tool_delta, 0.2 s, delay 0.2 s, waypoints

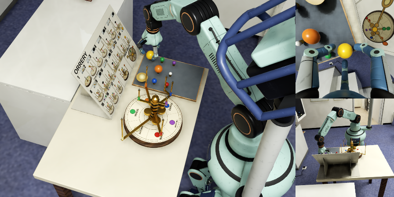R 68 1207 1120, 0 100 -1, -34 0 94, 54, tips 0 -35 147, 30 17 146, -30 18 147. Base. Camera 1265, 4 82 58, 100 -4 0

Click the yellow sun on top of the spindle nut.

R500500507499500500497t500503500i498498500m503498500 B499500500
